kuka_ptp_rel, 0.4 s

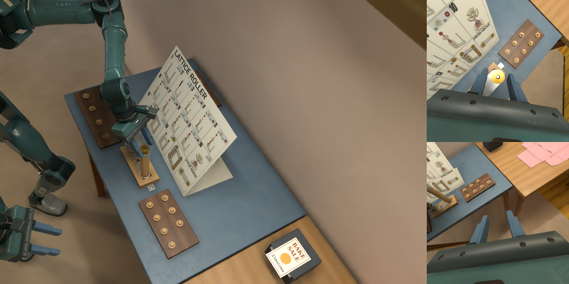R joints 115 68 -119 112 -97 37 19, 540 -256 217, 61 35 -71, 50 -87 0, 39. L joints 98 30 -100 91 -105 68 57, 585 107 179, 44 -6 -90, -14 -99 0, 42. Torso joints 385. Base. Camera 904 -462 1131, -12 58 -81, 92 37 13

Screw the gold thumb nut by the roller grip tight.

R: PTP_REL {A1 -0.06, A2 -0.02, A3 -0.02, A4 -0.01, A5 -0.07, A6 -0.06, A7 0.04}
L: PTP_REL {A1 -1.05, A2 -7.29, A3 2.26, A4 -17.17, A5 15.14, A6 10.79, A7 -13.78}
